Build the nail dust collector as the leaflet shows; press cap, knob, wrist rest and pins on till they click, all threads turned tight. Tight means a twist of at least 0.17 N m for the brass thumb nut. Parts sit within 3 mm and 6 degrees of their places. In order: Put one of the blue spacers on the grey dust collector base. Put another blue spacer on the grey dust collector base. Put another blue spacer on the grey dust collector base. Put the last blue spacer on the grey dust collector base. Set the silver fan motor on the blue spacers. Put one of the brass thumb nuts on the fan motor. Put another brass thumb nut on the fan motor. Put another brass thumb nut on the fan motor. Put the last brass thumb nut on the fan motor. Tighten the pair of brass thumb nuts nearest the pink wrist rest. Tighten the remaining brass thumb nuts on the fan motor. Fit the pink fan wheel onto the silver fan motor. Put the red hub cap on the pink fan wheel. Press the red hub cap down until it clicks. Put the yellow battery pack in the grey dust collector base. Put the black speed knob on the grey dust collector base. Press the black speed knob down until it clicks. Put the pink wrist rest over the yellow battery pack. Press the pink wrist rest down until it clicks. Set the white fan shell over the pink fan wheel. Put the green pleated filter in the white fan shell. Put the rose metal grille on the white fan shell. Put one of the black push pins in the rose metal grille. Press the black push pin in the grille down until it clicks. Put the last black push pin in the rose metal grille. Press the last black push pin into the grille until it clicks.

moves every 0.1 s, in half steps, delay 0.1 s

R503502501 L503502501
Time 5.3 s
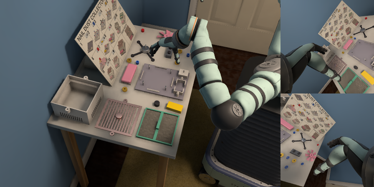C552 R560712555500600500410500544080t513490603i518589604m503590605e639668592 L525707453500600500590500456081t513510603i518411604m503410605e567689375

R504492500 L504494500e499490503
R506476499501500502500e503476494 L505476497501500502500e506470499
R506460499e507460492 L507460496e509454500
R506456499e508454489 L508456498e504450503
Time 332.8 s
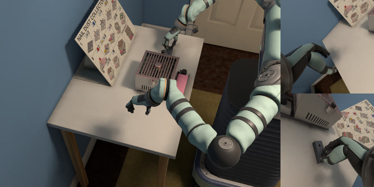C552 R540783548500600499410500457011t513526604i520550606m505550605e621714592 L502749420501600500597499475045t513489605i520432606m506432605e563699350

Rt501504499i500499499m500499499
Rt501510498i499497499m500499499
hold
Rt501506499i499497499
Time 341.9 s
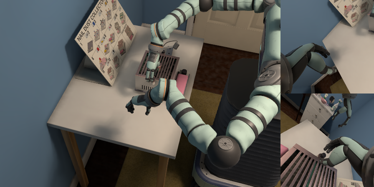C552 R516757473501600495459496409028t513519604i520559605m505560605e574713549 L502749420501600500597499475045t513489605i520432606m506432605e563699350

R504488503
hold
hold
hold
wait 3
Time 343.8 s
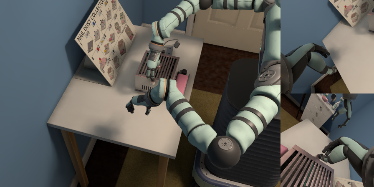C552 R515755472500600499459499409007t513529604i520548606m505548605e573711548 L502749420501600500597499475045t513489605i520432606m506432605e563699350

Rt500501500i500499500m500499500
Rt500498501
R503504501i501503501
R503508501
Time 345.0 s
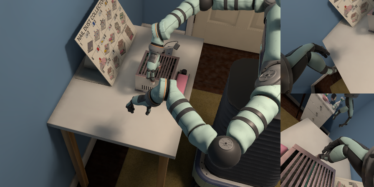C552 R515757472500600500459499409003t513531605i520547606m505546604e573712547 L502749420501600500597499475045t513489605i520432606m506432605e563699350

R504520503
R504522503m500502502 L501502502
R503522501t500501500
hold
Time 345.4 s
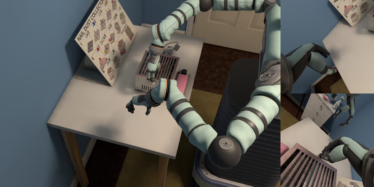C552 R516758472500600500459500409003t513532604i520547606m506548605e573713547 L502749420501600500597499475045t513489605i520432606m506432605e563699350

Rm500499499
hold
hold
R501504502t499498501i500499499
R503492501m499499500
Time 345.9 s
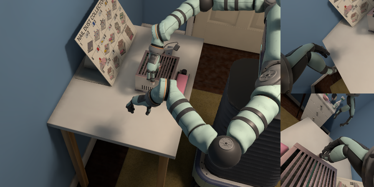C552 R516758472500600500459500409002t513533604i520548606m506548605e573713547 L502749420501600500597499475045t513489605i520432606m506432605e563699350

R503486501
R503482501t500497500i500503500m500503500
R505484502t500492500i500509501m500508500
R505490502t501488500i500513501m500512500
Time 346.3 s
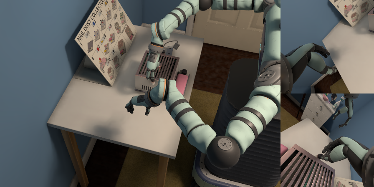C552 R515756472500600500459500409004t512530605i520547605m505548605e573711548 L502749420501600500597499475045t513489605i520432606m506432605e563699350

hold
Ri500506500m500506500
hold
hold
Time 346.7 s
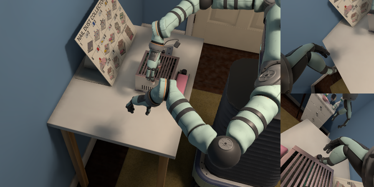C552 R516754472500600500459500409027t513520605i520559606m505559605e573710548 L502749420501600500597499475045t513489605i520432606m506432605e563699350

R510498519
R517496541t500494500i500506500m500506500
R527492567t500492500i500508500m500508500e524488562
R535488590
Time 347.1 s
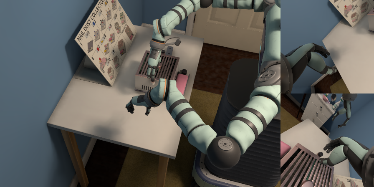C552 R517754476500600500459500409030t513518605i520561606m505561605e575710552 L502749420501600500597499475045t513489605i520432606m506432605e563699350

R539488602m500504500
R542488602
R541488601
R539488602
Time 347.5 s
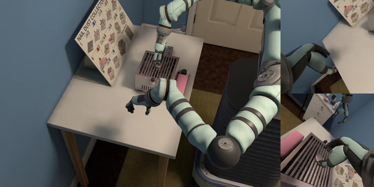C552 R525751497499600500458499409044t513511605i520567606m505568605e585708570 L502749420501600500597499475045t513489605i520432606m506432605e563699350

R539488602
R542488602
R542488602
R539488602
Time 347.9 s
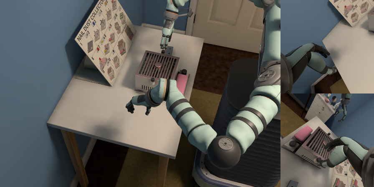C552 R533748519499600500458499409044t513511605i520568606m505568605e600705584 L502749420501600500597499475045t513489605i520432606m506432605e563699350

R537492598
R534496588
R525506564
R515512535
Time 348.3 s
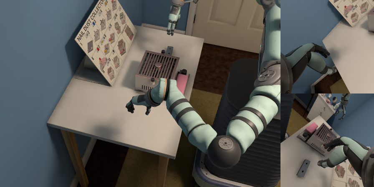C552 R541746540499600499459499409044t513511605i520568606m505568605e615702592 L502749420501600500597499475045t513489605i520432606m506432605e563699350

R506510515
hold
hold
hold
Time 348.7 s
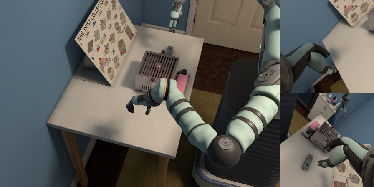C552 R543747545500600500459500409044t513511605i520568606m505568605e618702593 L502749420501600500597499475045t513489605i520432606m506432605e563699350

hold
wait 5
R504502498
hold
hold
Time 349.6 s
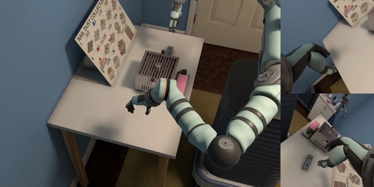C552 R543747545500600500459500409044t513511605i520568606m505568605e618702593 L502749420501600500597499475045t513489605i520432606m506432605e563699350

hold
hold
hold
hold
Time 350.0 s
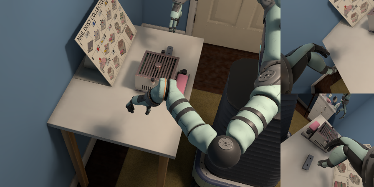C552 R543747545500600500459500409044t513511605i520568606m505568605e618702593 L502749420501600500597499475045t513489605i520432606m506432605e563699350

hold
hold
hold
hold
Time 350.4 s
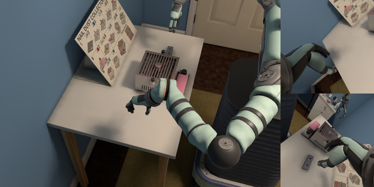C552 R543747545500600500459500409044t513511605i520568606m505568605e618702593 L502749420501600500597499475045t513489605i520432606m506432605e563699350

done
